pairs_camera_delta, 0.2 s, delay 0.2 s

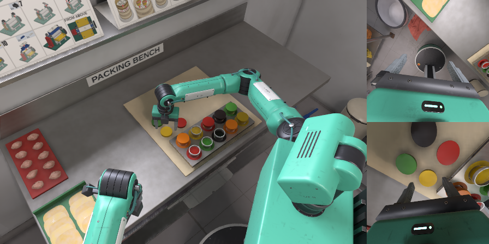R -78 21 1272, -3 61 79, 100 9 -3, 75. L -157 274 819, -3 61 79, 35 -74 58, 110. Base. Camera 1083, 3 -60 -80

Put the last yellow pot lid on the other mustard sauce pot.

R: position x=+0 y=+4 z=+5 rotation rx=+0.1 ry=-0.2 rz=+0.2 | L: position x=+0 y=+0 z=+0
